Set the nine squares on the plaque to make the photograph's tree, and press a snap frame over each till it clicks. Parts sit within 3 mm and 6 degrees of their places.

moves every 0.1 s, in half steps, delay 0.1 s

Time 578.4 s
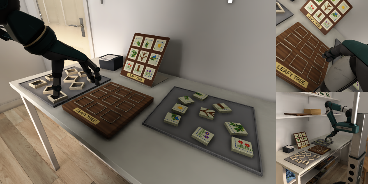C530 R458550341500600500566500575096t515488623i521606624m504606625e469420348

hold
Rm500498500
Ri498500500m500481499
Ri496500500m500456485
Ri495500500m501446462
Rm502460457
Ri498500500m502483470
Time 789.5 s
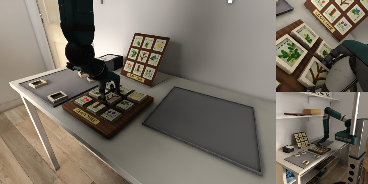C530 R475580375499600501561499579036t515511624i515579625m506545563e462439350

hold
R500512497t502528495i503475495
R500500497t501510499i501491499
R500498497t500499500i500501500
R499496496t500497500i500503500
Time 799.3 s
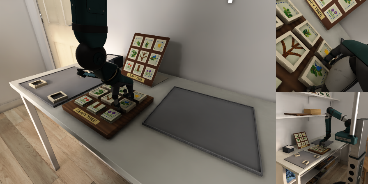C530 R490579363509599494560499580037t516511624i516581626m506545563e471439341

R497496500t500491500i500508500m500499503
R499490498t500493500i500508500m500499507
R500478500t500497500i500505499m500498507
R498468504500498500500t499499500i499503499m500500506
R481464524499488498500m500500504
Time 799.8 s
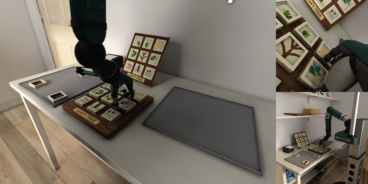C530 R490577363509599494560499580047t516504624i516589626m506544569e470436341

R460464550496474495500m500500503
R435470581494458492500t500501500i500499500m500500502
R417476602493448488500
R407486612495444486500
R402492616496446485500
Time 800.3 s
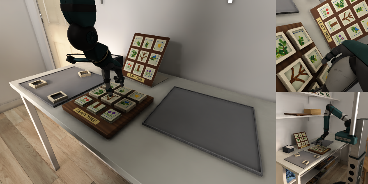C530 R479569378517598493537500593048t515504624i515589625m506544574e457429346

R400498620499446486500
R398502621501448484500
R397502619501450484500
R394504619502452486500
R395506621504456485500
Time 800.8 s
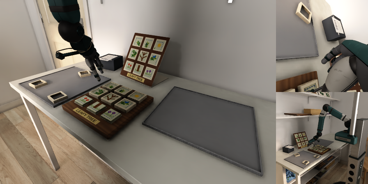C530 R455568408532595503490500600047t515504624i515589625m506544574e438431357

R395514621506458485500
R394526622506460485500
R396536618508462487500
R411546599509470488500
R433548575508478491500
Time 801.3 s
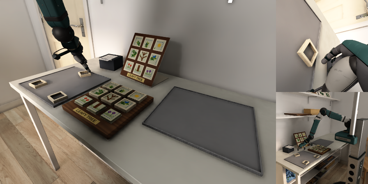C530 R430572440541589520455501589047t515504624i515589625m506544574e422444367

R461534542
R484514515502496499500
hold
hold
hold
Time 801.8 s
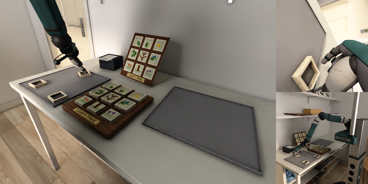C530 R422579450542587526446501584047t515504624i515589625m506544574e417455370

hold
R500514500t500506500i500493500
R500526500
R500526500t500506500i500494500
R501514502t500505500i500494500
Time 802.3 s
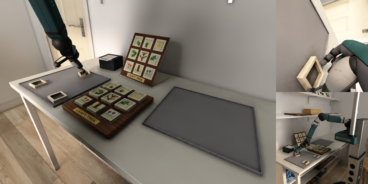C530 R422582450542587526446501584039t515509624i515583625m506544574e417457370

R500506500t500500501
Rt501503500i501497500
Rt501505500i501496500m500500497
R502502499500504503500t501506500
R502500503492516516500t501506500i500496500m500500497
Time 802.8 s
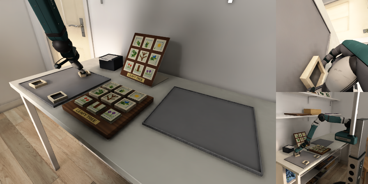C530 R422583450542587526447500585038t515510624i515581625m506544572e417459371

R504498505486534531500m500500497
R508498507481556549500m500500497
R512498506483576560500
R512498503489586566500
R511500502499586563500
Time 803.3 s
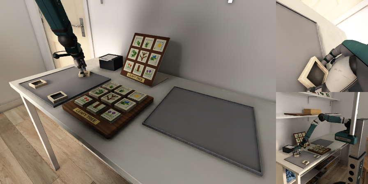C530 R422583450512599502490499599037t514511624i515581625m506544568e419459371

R509502498507572552500
R508502497509554538500
R506502498507530522500
hold
hold
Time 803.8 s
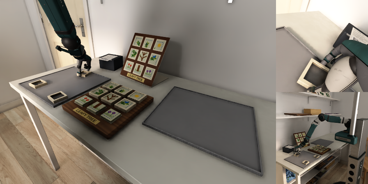C530 R423583450478597509538500593037t515511624i515581625m506544568e422459370

R500500500500500500500
hold
Rt501507500i501493500
Rt501513499i501487499m500500499
R500498500t501520497i501480497m500501498
R500486500t501521497m500500497
R502468493t501521497i502479497m500500497
R513446468499502498500m500500497
R525434434500502497500m500501498
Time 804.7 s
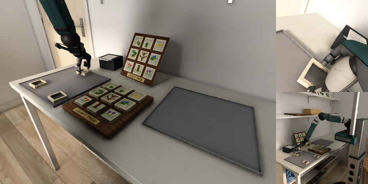C530 R423579449478597509538500593035t515512624i515581625m507544565e423456370

R540438393500504497500
R550450363501506494500
R556470348499508496500
R556486344498510494500
R554500342498512494500
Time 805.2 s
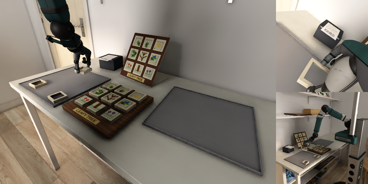C530 R434567418483598511543497590036t515512624i515580625m507545563e429434361

R554508342498514494500
R553514343499518496500
R549520349499520496500
R540526373499518496500
R528528404499514496500
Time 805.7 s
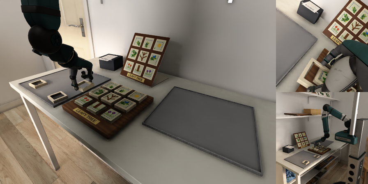C530 R447569379489598513556495583036t515512624i515580625m507545563e442431356

R517520445
R509508478
hold
hold
hold
hold
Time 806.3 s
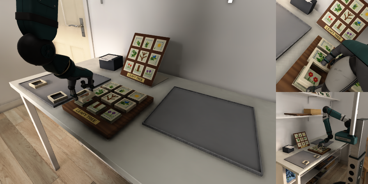C530 R450572370491599514559494580036t515512624i515580625m507545563e449437356

R493506500501500502500
R486514501502500503500
R488522501
R497524502
R500520500
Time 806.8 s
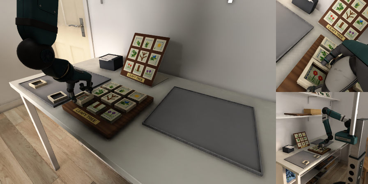C530 R448576370490598514559494580036t515512624i515580625m507545563e449440358

R500512500
R503506500
R507502502499500498500
R507502502496500501500
R504502502492500503500
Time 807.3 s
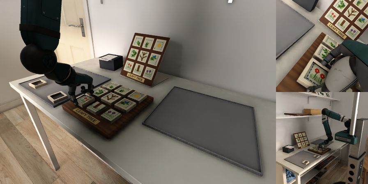C530 R449578370490599514559495580036t516512624i515580625m507545563e449443359

R501502502492500503500t499521497
R498502501495500504500
R500502500
hold
hold
hold
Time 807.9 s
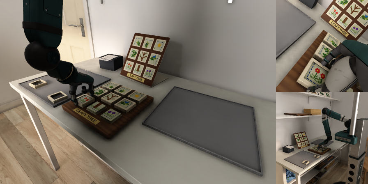C530 R449579371488599510560499580036t515512624i515580625m507545563e449441358

R500508500t501530494i503471493
R499512498t501534493i504467492
R500516497t501534492
R502522499t501534492i503467491
R500524500t502534492
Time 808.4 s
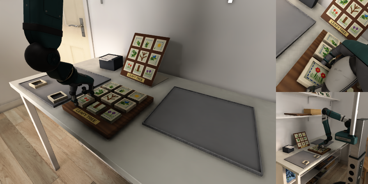C530 R449579370488599510560499580035t516512624i517580625m507545563e449442358

R500526500
hold
hold
R500512497t502526496i503475495
R500500497t501509499i501492499
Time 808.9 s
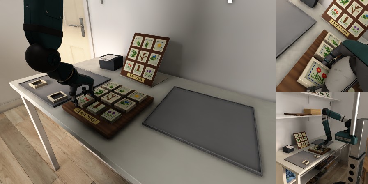C530 R448580371488599510559499580036t515512624i515579625m507545563e449443359

R500498497t500499500i500501500
R500498497500500500500t500497500i500503500
R500494497t500495500i500504500
R500490497t500492500i500508500m500499505
R499478498t500495500i500507500m500500506
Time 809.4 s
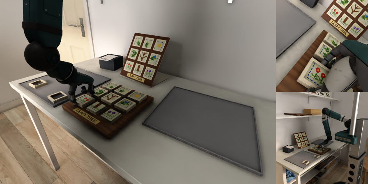C530 R448579370488599509559500580043t515507624i515584625m507545563e449441358

R497468502500498500500i500504500m500500506
R484462519496486495500m500500506
R466464538493470490500t500501501m500499505
R440470560492452483500i500499501
R421476574492438479500t500501500
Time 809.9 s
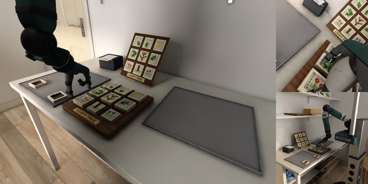C530 R444570375492600505547500588048t515504624i515590625m507544573e444432356

R408484581492432476500
R401492581496432475500
R395498576500432473500
R390500570502432473500
R387502562505434474500m500500501
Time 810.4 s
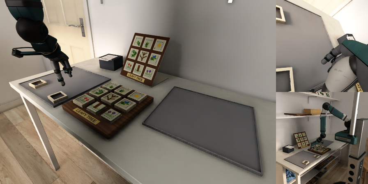C530 R422568395514599502489500599047t515504624i515589626m506544574e423427358

R383504555510436473500
R380508547512436473500
R377514542517436472500
R376526535521438474500
R379538528525444476500
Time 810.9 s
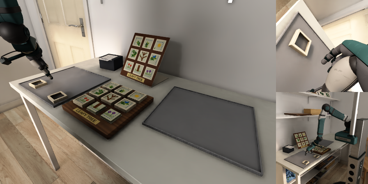C530 R393569409531592525437501577047t515504624i515589626m506544575e403432360

R397548519524454482500
R422550513520466487500
R456534505512482493500
R482514499
R495504496500498500500
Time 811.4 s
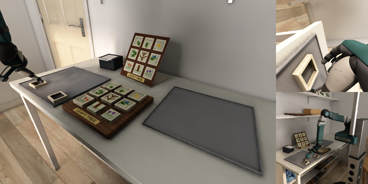C530 R375579415532582548416500555047t515504624i515589626m506544575e389446363

hold
hold
hold
hold
R500508500t500506500i500497499
R498518501
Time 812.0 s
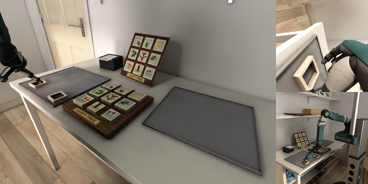C530 R374579414531582548416500554047t515505624i515589626m506544575e388446363

R498522501t500506500i500496500
R500520500t500505500i500494500
R502514499t500504500i500494500
Rt500499500i500499500
Rt501503500i501496500m500500499
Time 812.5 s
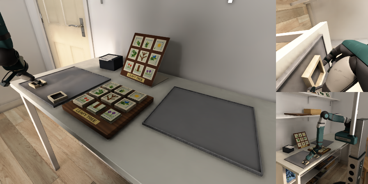C530 R374584414531582548416500554037t515511624i514583625m506544575e388451364

Rt501504500m500500497
Rt501505500i501495500
Rt501505500m500500497
R500494500m500500497
R501490502m500500497
R505488506500502500500t500505500m500500497
R508494511
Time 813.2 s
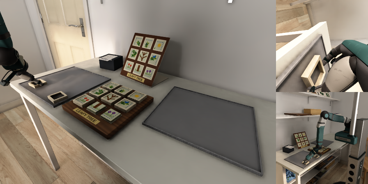C530 R374583414531582548416500554037t515511624i515582625m507544569e388450364

R508502511500502500500
R509510508498504501500
R506508508488514511500
R503504508476528521500
R504498509465548534500
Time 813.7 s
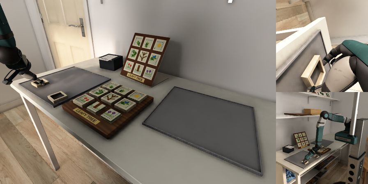C530 R376583417532584544419500559037t515512624i515582625m507544567e389450365

R504496509459564543500
R507496510463574550500
R509498508471576549500
R508500504482564543500
R506500501490548533500
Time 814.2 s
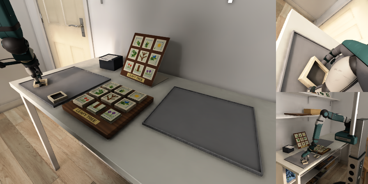C530 R376583417508600504462500593036t514512624i515583625m507544567e394447365

R504500499496528518500
Rt502505500i500495500
hold
R500500500500500500500
hold
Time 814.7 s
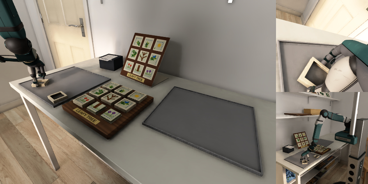C530 R377583417493600499485500599036t516512624i515583625m507544567e395447365

Rt500507500i500493500
Rt501513499i501487499
R500498500t501520497i502480497m500501498
R500486500t501521497i502480497m500500497
R506468498t501521497i502479497m500500497
R530446490502504499500m500501498
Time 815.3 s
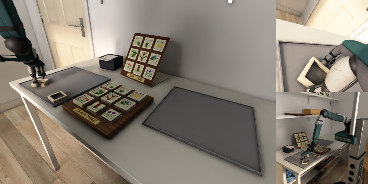C530 R377582417493600499485500599035t516513624i515581625m507544566e395446365

R563434481502510499500m500501498
R599438469502516499500
R626450458500522497500
R639470449502524496500
R641486442502526496500
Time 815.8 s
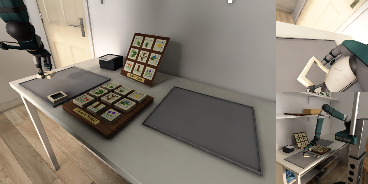C530 R395568411494600501495498600036t516513625i515581625m507545563e406431360

R640498433502528496500
R637500426500530497500
R633502418500532497500
R629502412499532496500
R622504406501534494500
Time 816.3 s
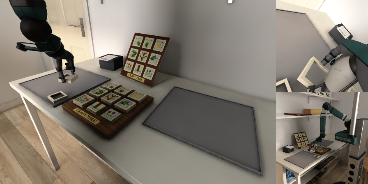C530 R428566394497600504521497598036t516513625i515581625m507545563e427427357

R617508400501536494500
R610516393499536496500
R603522393499536496500
R583526411499532496500
R560526430500524497500
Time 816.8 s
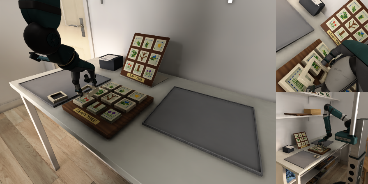C530 R456569369501600505549495587036t516513625i515581625m507545563e451430351

R536518458500514497500
R517508482
hold
hold
hold
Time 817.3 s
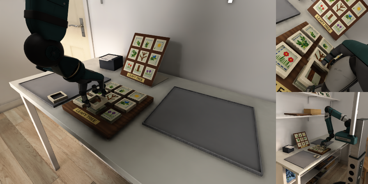C530 R464572359504600505559494580036t516513625i515581625m507545563e461436348

hold
R496506498
R492514496
R493522498
R497526500
R500520500
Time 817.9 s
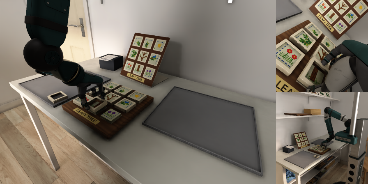C530 R463576359503600505559494581036t516513625i515581625m507545563e461439350

R500512500
R503504500
R506502501497500500500
R507502502496500501500
R504504502494500505500
